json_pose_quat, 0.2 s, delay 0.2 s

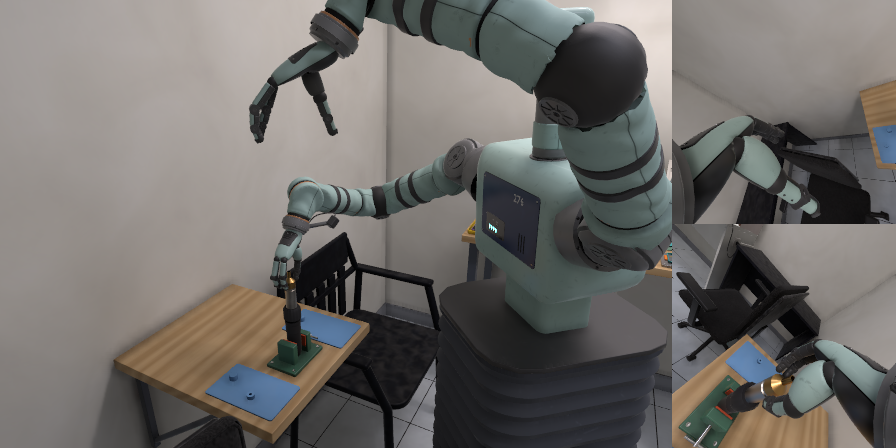R 480 -221 215, 0 0 -100, 69 72 0, 34, tips 12 16 104, 20 62 105, 5 63 105. L 478 102 613, 0 0 -100, -100 0 0, 81, tips 13 10 103, 18 -89 104, 3 -90 105. Base. Camera 546 729 722, -17 -91 -36, -98 20 -3
{"right": {"position": [0.480, -0.221, 0.215], "rotation": [0.001, -0.372, -0.928, 0.001], "gripper": 0.034, "thumb": [0.012, 0.016, 0.104], "index": [0.020, 0.062, 0.105], "middle": [0.005, 0.063, 0.105]}, "left": {"position": [0.478, 0.102, 0.613], "rotation": [0.000, -0.707, 0.707, -0.001], "gripper": 0.081, "thumb": [0.013, 0.010, 0.103], "index": [0.018, -0.089, 0.104], "middle": [0.003, -0.090, 0.105]}, "base": [0.000, 0.000, 0.000]}

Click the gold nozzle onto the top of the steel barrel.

{"right": {"position": [0.480, -0.221, 0.216], "gripper": 0.005, "thumb": [0.013, 0.028, 0.103], "index": [0.020, 0.052, 0.105], "middle": [0.005, 0.053, 0.105]}, "left": {"position": [0.478, 0.101, 0.613]}, "base": [0.000, 0.000, -0.001]}
